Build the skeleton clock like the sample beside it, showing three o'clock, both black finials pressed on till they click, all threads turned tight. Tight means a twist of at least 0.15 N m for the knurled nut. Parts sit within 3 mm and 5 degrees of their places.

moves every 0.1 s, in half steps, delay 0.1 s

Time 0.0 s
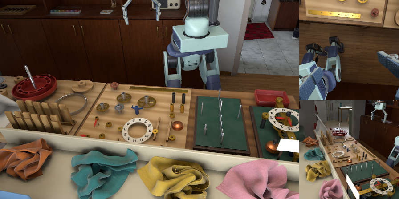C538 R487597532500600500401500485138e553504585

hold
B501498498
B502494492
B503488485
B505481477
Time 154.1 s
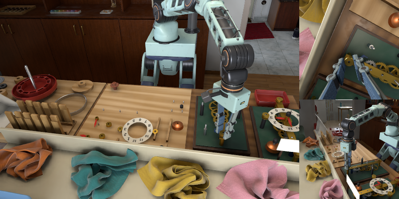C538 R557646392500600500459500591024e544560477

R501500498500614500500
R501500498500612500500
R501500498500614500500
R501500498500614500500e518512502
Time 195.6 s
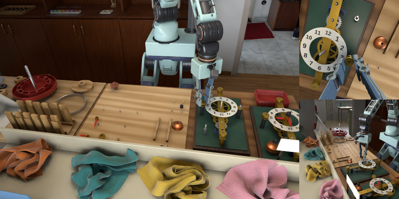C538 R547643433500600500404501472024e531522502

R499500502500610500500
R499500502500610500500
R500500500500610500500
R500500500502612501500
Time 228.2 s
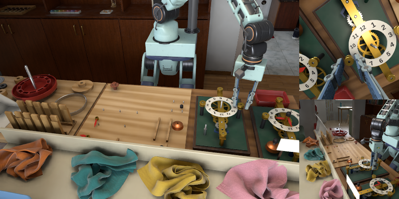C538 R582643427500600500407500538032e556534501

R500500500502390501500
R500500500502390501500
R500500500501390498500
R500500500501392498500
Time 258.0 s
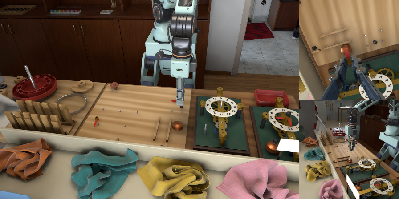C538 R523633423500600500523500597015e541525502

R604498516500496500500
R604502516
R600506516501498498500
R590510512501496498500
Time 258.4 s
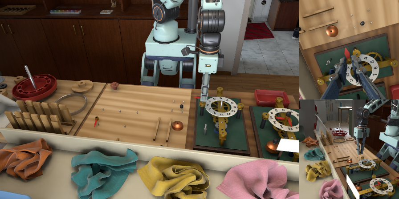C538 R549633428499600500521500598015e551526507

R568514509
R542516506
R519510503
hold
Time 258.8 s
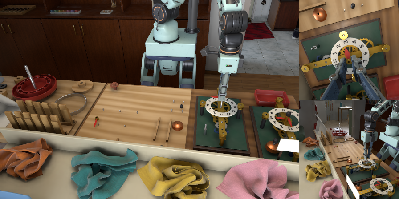C538 R564636430500600500519500598015e557528508

hold
hold
R499506502
R499512502
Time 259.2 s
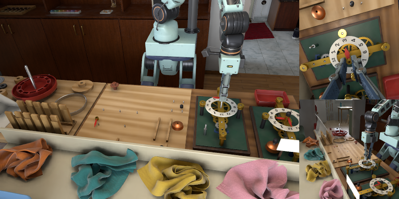C538 R564636430500600500519500598015e557528508

R500514500
R500514500
R500524500
R500536500
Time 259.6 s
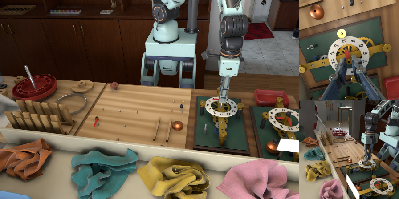C538 R564639430500600500519500598015e557529508

R500534500
R500526500
R500514500
hold
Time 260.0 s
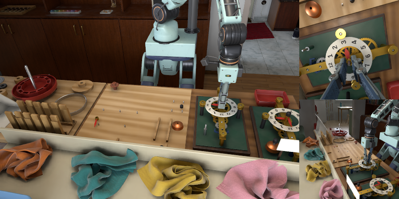C538 R564646430500600500519500598015e558532505

hold
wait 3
R499500502500498500511
hold
R500500500
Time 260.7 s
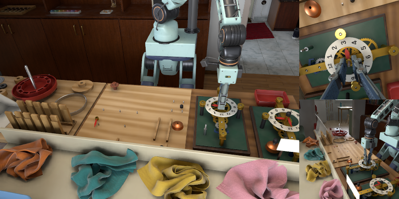C538 R564646430500600500518500598020e558532505

hold
R500496500
R500474500
R496452499500498500500
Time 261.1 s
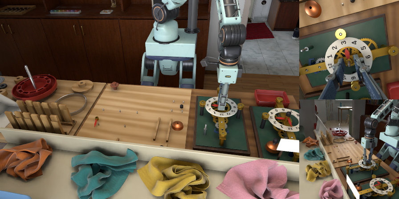C538 R564645430500600500518500598026e558531505

R466448501500486500500
R428456503500474500504
R401472504500464500500
R396488506500460500500
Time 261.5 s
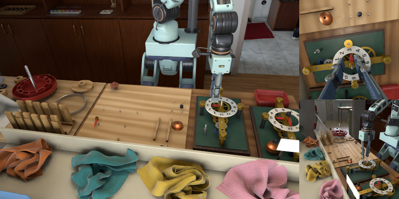C538 R554635430500600500505500600030e552525508

R394498504500458500500
R392502503500458500500
R391504505502458501500
R393508506502458501500e456496487
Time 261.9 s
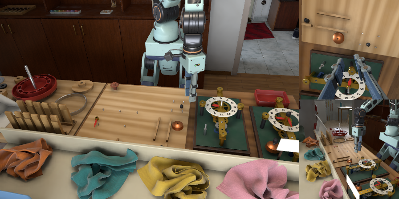C538 R530635432501600500473500596030e540521507

R394508504500458500500e456498487
R394510504499458502500
R391512505499456502500
R394512504500458500500
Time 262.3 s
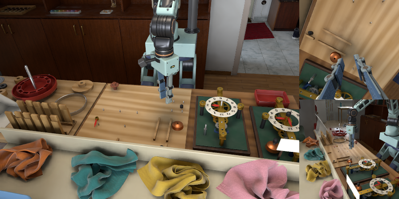C538 R507637433501600500444501583030e529520504

R393514506500458500500
R393516506499458502500
R394516504499458502500
R394518504502458501500
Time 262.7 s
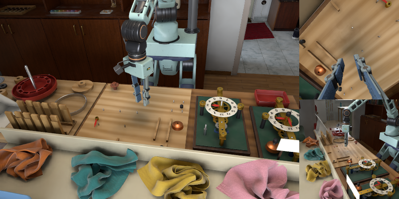C538 R483640434501600500420501561030e516522501

R393520506502458501500
R396522506499458502500
R396524506497458501500
R397526504499460502500
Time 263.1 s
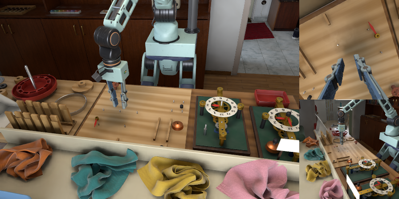C538 R460644435501600500405501532030e502526497

R397532504499460502500
R407536503499462502500
R429540506499472502500
R455538504499482502500
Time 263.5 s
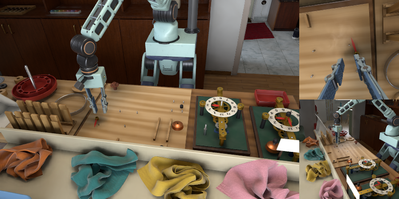C538 R438652436501600500400501504030e487534494

R481522500
hold
R500500500500500500500
hold
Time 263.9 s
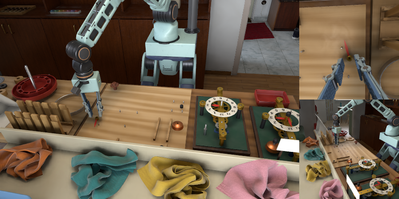C538 R435656436500600500400500498030e482539493

R500500500
hold
hold
R500514500
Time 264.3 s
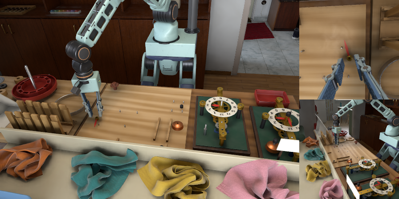C538 R435656436501600500400501498030e482539493

R500526500
R500528500500502500500e502512489
R500520500
R500510500
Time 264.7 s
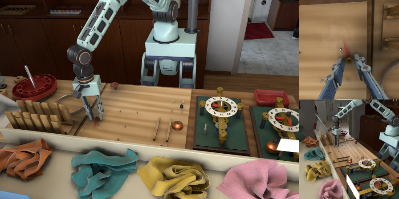C538 R434660436500600500400500499030e482541491

hold
R500500500
R500500500500500500478
hold
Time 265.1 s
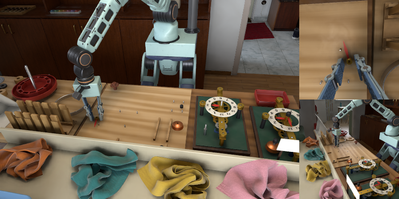C538 R434661436500600500400500499030e482541490

hold
hold
hold
hold
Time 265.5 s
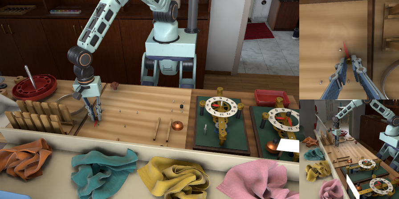C538 R434661436500600500400500499015e482541490

R503490499
R503472499
R517454499
R544442498500502500500
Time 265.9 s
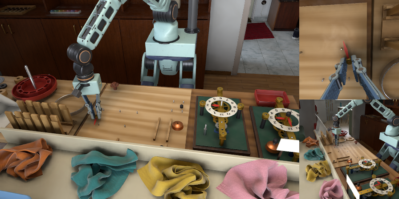C538 R435659436500600500400500499015e482540491

R574440496
R592448496500504500500
R599460496501506498500
R604466494
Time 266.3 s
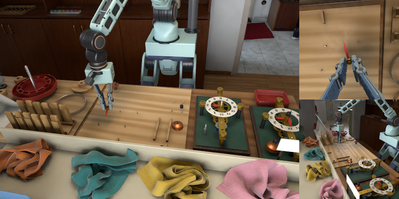C538 R452645435500600499400500502015e493529496

R607472494501504498500
R606476496500506500500
R609478495501506498500
R609480495501504498500
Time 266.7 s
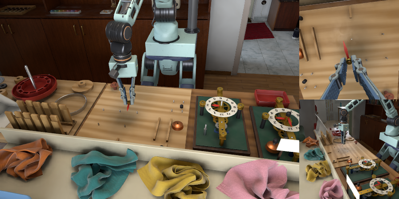C538 R475639434500600499400500506015e505522501

R608484492501504498500
R607486494500504500500
R609488495500504500500e552492512
R609488495501506498500
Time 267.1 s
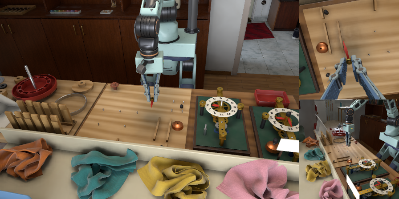C538 R499636433500600499400500509015e516519505

R611490494501506498500
R609492495501504498500
R609492495500504500500
R610494493500504500500
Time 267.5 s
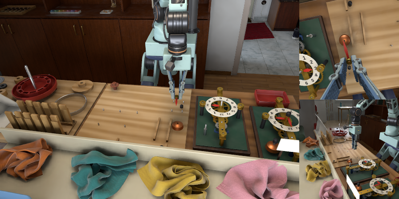C538 R523634432500600500401500513015e526518507

R610498493499504497500
R609500495499506497500
R606502496
R606506496500504500500
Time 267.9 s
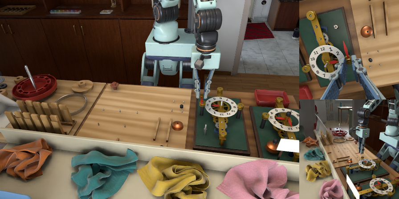C538 R547633431500600500401500517015e535520507

R586512497500504500500
R559516498
R530514498499502497500
R511508498
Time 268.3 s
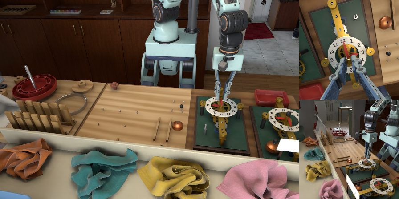C538 R563635430500600500402500518015e543524505

hold
hold
R500504500
R499508497
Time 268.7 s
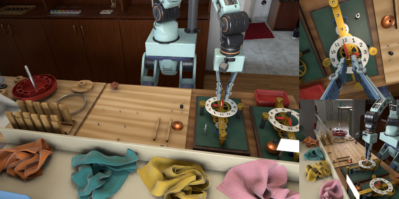C538 R564636430501600500402501519015e543524504

R499510497
R500510500
R500516500
R500522500
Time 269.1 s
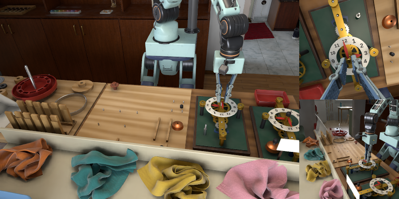C538 R564639430501600500402501519015e544525503

R500522500
R500518500
R500510500
hold
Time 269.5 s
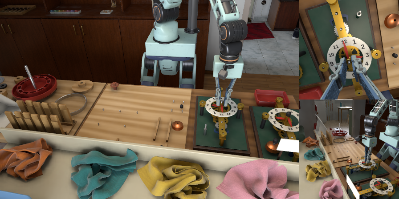C538 R564643430501600500402501519015e544527502

hold
R500500500501500503511
hold
R500500500500500500500
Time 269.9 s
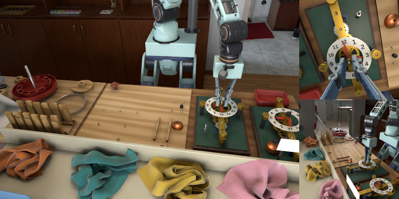C538 R564643430500600500402500519022e545527502

hold
R500486500
R499462502
R477452513500498500503
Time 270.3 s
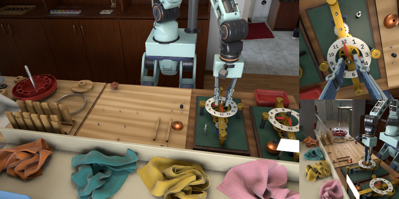C538 R564641430500600500402500519026e544527502

R440460532500496500500
R414480546500496500500
R407502551500494500500
R408522552502494501500e467474528
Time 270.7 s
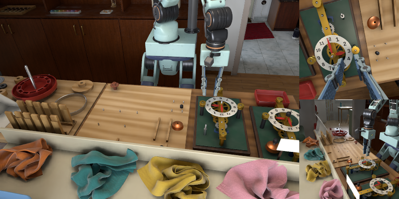C538 R553634436500600500401500517029e537518510

R409534550502494501500e472482520
R423546545
R433566537502496501500
R455572525
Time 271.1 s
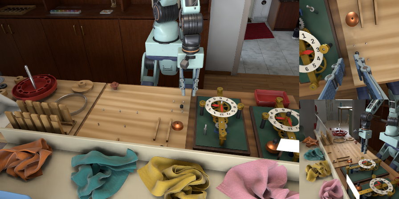C538 R532643448500600500401500513029e530514514

R481566511
R498546503
hold
R500502500
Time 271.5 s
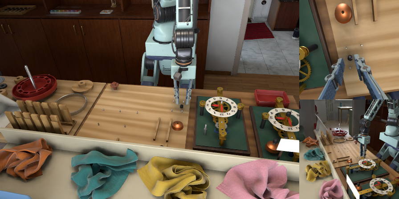C538 R528655450500600501401500511029e529518507

hold
hold
R497510501
R496518502498500499500
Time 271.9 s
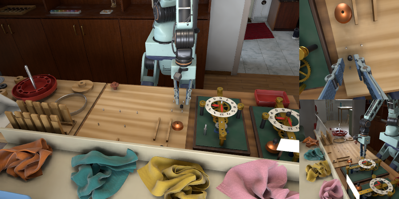C538 R528655450500600500401500511029e529518507

R497524501
R499522502
R500520500
R500514500
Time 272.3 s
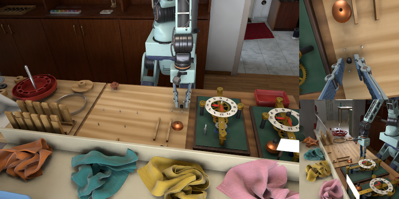C538 R527660451500600500401500511029e529520504

hold
hold
R500500500500500500471
R500500500
hold
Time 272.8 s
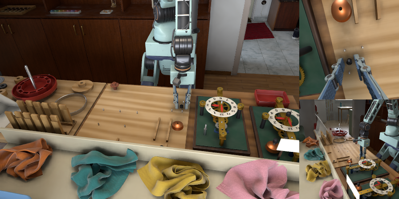C538 R527662451500600500401500511029e529521503

hold
hold
hold
R500498500
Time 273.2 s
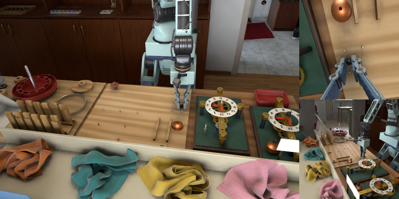C538 R527662450500600500401500511014e529521503

R500484500
R500466500
R508444496
R519430489
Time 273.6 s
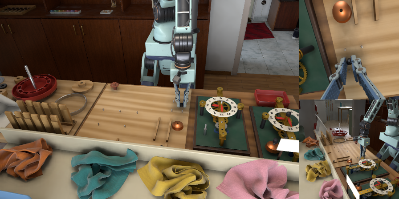C538 R528658450500600500401500512014e529519505

R538426479
R556432470
R569442461
R575456459
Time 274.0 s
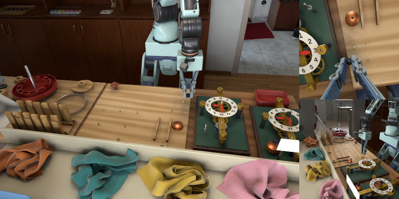C538 R535642446500600500401500511014e531515513

R580466455500498500500
R583476454
R579488456
R571500461
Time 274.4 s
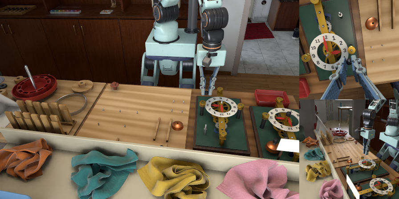C538 R552634437500600500401500511014e537518510

R550512471
R531518482
R512514493
R503504499
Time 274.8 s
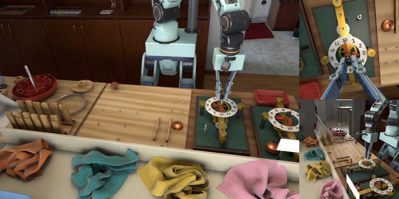C538 R564636430500600500401500511014e543524504

hold
hold
R498504499
R499508497501498498500
